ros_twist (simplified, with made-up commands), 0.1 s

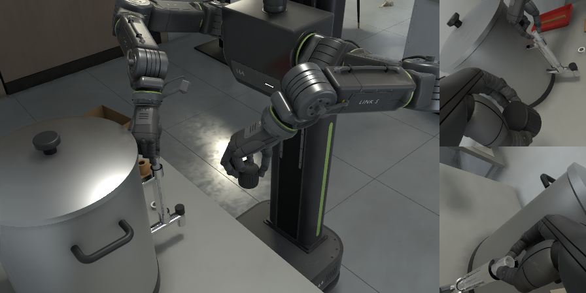R 559 118 274, 0 0 -100, 75 66 0, 3, tips 15 28 104, 14 50 105, 5 38 53, -8 36 47, -18 35 43. L 502 352 343, 0 0 -100, -66 75 0, 31, tips 12 -16 104, 20 -60 105, 5 -60 104, -9 -36 47, -18 -35 43. Base. Camera 957 815 875, -52 -62 -59, -74 67 -4

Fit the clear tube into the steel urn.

right_twist: {linear: {x: 0.004, y: 0.001, z: -0.036}, angular: {x: 0.00, y: 0.00, z: 0.00}}
right_gripper: {position: 0.000}
right_thumb: {thumb_x: 0.000, thumb_y: 0.000, thumb_z: 0.000}
right_index: {index_x: 0.000, index_y: 0.000, index_z: 0.000}
right_middle: {middle_x: 0.000, middle_y: 0.000, middle_z: 0.000}
right_ring: {ring_x: 0.000, ring_y: 0.000, ring_z: 0.000}
right_little: {little_x: 0.000, little_y: 0.000, little_z: 0.000}
left_twist: {linear: {x: 0.000, y: 0.000, z: 0.000}, angular: {x: 0.00, y: 0.00, z: 0.00}}
left_gripper: {position: 0.016}
left_thumb: {thumb_x: 0.000, thumb_y: 0.000, thumb_z: 0.000}
left_index: {index_x: 0.000, index_y: 0.000, index_z: 0.000}
left_middle: {middle_x: 0.000, middle_y: 0.000, middle_z: 0.000}
left_ring: {ring_x: 0.000, ring_y: 0.000, ring_z: 0.000}
left_little: {little_x: 0.000, little_y: 0.000, little_z: 0.000}
cmd_vel: {linear: {x: 0.000, y: 0.000}, angular: {z: 0.00}}
